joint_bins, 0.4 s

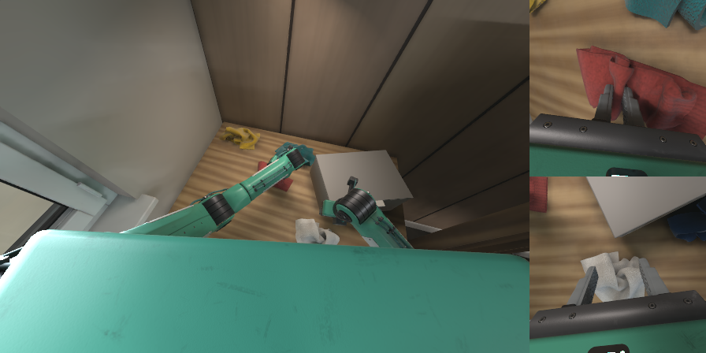R joints -4 35 -28 137 18 -103 51, 365 -232 961, 25 -4 -97, -14 -99 0, 60. L joints 35 -9 -51 55 -6 -96 20, 616 -1 834, 23 44 -87, -38 -78 -50, 15. Torso joints 815. Base. Head 3 58. Camera 123 1 1591, 53 3 -85, 5 -100 0

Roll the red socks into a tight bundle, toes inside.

128 128 128 128 128 128 128 140 127 128 132 138 133 122 124 53 128 128 128 128 128 128
